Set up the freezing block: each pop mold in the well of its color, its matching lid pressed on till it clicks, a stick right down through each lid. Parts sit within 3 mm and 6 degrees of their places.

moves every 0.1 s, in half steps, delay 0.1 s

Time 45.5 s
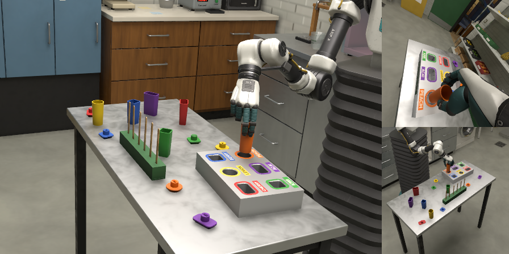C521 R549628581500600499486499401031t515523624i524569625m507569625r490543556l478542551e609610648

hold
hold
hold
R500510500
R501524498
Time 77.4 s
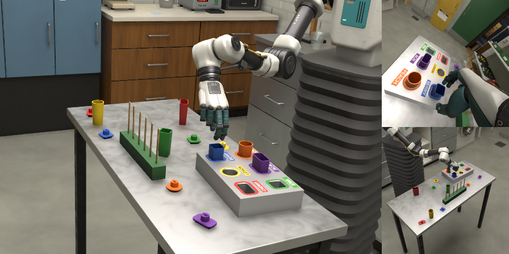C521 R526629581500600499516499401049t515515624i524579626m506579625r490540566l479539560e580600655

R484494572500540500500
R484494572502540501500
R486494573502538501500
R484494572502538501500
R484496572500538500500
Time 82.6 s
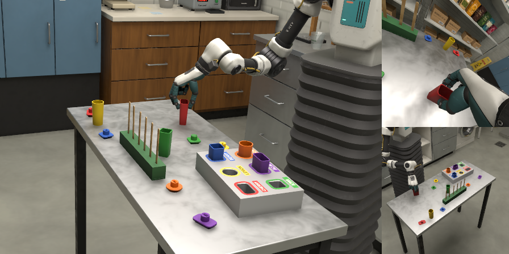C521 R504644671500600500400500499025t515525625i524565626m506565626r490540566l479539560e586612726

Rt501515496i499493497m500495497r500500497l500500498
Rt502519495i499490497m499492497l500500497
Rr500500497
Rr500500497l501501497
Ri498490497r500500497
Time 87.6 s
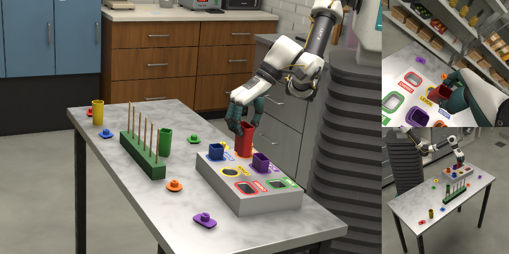C521 R544618548501600501409501459023t515527624i524564626m506565625r490542556l478542551e598603624

R511512393498510501500
R510524405499510502500
R504536439499508502500
R503540474498506501500
R499528498
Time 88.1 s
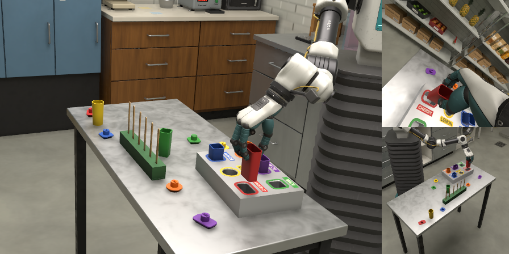C521 R545626528500600501406501465023t515527624i524564626m506565625r490542556l478542551e602590609

R499510502
hold
R501498502
hold
hold
hold
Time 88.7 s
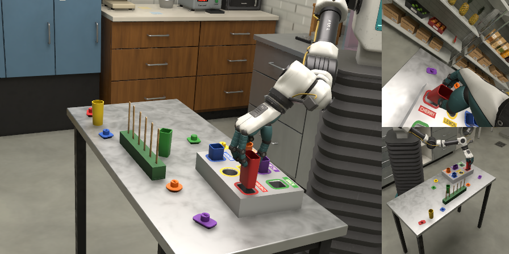C521 R545627528500600500406500466023t515527624i524564626m506565625r490542556l478542551e602590609

hold
R503496505
hold
hold
R501496502
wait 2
R501510502500498500500
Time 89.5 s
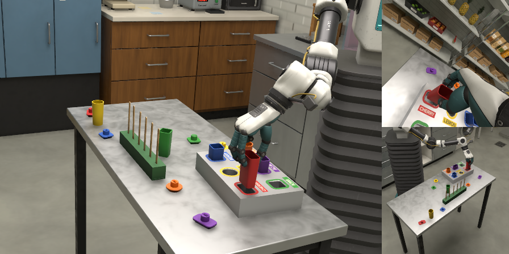C521 R545627528500600500406500466023t515527624i524564626m506565625r490542556l478542551e602591610

R501524504
R503538505501498498500
R503542503
R501544502
R501540502
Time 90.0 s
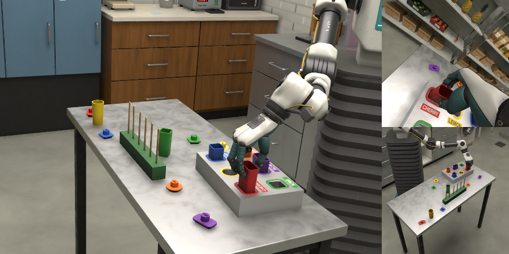C521 R545637529501600501406501465023t515527624i524564626m506565625r490542556l478542551e601592611

R501528502
R504518501
hold
R504500501
hold
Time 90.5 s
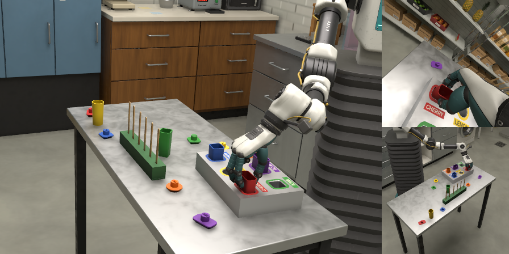C521 R545642529501600500406501465023t515527624i524564625m506565625r490542556l478542551e601592611

hold
Rt501509498i499495499m500497499
Rt501500500i500500501m500499500
Rt500498500i500502500m500502500
Rt500496500i500504500m500504500
Rt500495500i500507499m500506500r500499502l500499501
Rt500497500r500497503l501498505
Rt500499500r500499506l500499504
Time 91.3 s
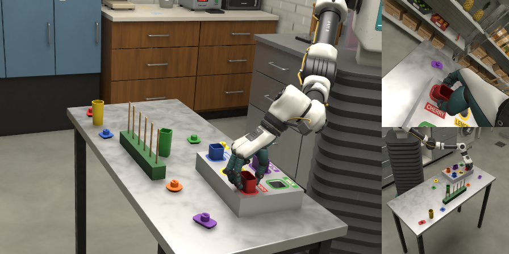C521 R545643529501600501406501465035t515521625i524571625m506571625r490541558l478540552e601592611

Ri500501500r500500504l501498504
Rr500500503l500499504
Rt500501500r500500502l501499504
Rr500500502l500500503
Rr500500502
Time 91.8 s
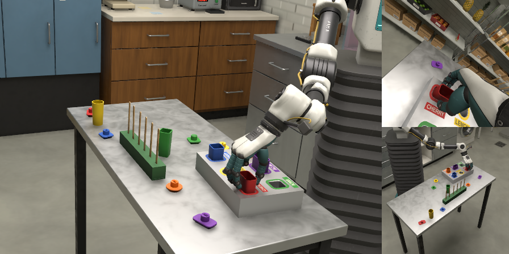C521 R545643529501600501406501465035t515522625i524572625m506572625r490540564l478539559e602592611

Rr500500502
R501492502t500496500i500503500m500504500r500500502
R501476502
R501456504t500495500i500505500m500505500
R491438516499506502500t500492500i500508500m500507500
R479432531500512500500
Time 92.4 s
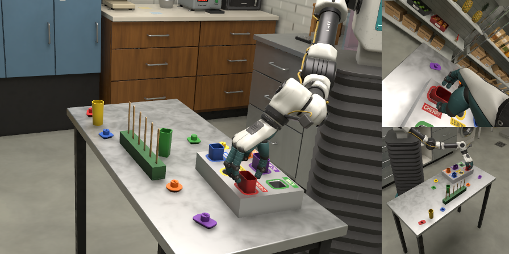C521 R545637529501600500406501465045t515517625i524577625m506577625r490540566l478539560e601593611

R459446557500516500500
R443468580500520500500i500501500
R433486591500522500500
R430490595500522500500
R433492593502522501500
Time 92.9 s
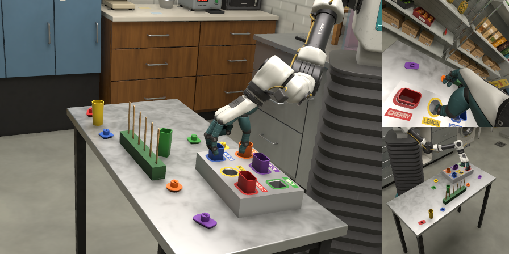C521 R531628546501600500402501481056t514511625i524582625m506582625r490540566l478539560e594598619

R433492593502522501500
R433492591500522500500
R433492591500522500500
R433492593501522502500
R433492591501522502500
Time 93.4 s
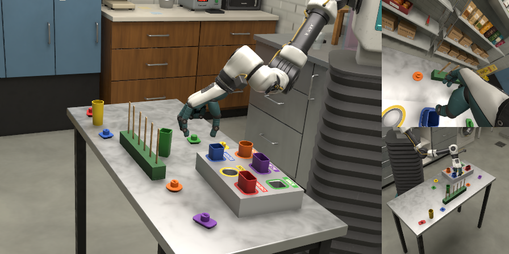C521 R513627570501600500400501500056t515511625i524582625m506582625r490540566l478539560e579601636

R431492593500524500500
R431494593500524500500
R433504591500522500500
R440518583500520500500
R461528558500516500500
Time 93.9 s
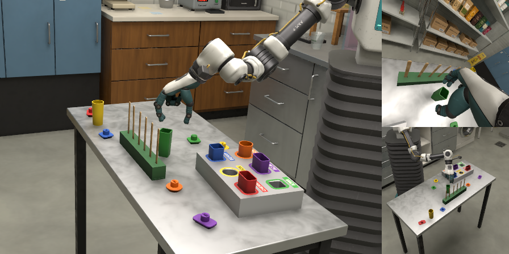C521 R494629596500600500402500522056t515511625i524582625m506582625r490540566l478539560e562596657

R481532530502510501500
R495524509502506501500
hold
R502500499499500502500
hold
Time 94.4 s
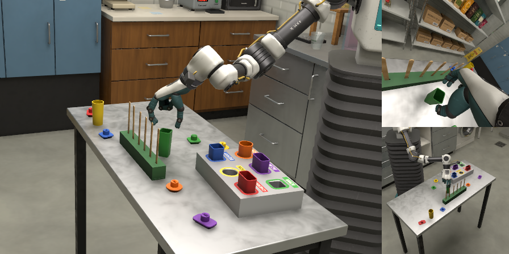C521 R491634599500600500404500527056t515511625i524582625m506582625r490540566l478539560e562597658

hold
hold
R504506501
R504520501t501501500
R502532501t501506500i500497500m500497500r500500499
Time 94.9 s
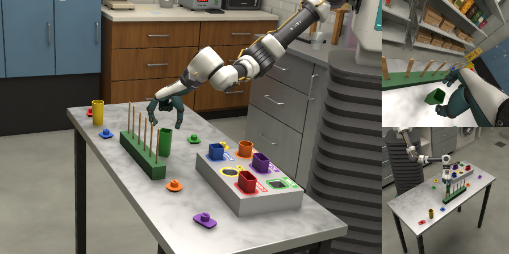C521 R491635599500600500404500527056t515511625i524582625m506582625r490540566l478539560e563597659

R502536501t500505500i500495500m500496500r499500500
R502532501t500505500i500497500m500498500r500500499
R504524501t500501500i500498500m500498500r500500501
R502510501t500506499i500497499m500497499r500500499
Rt500499500i500499500m500499500r500500501
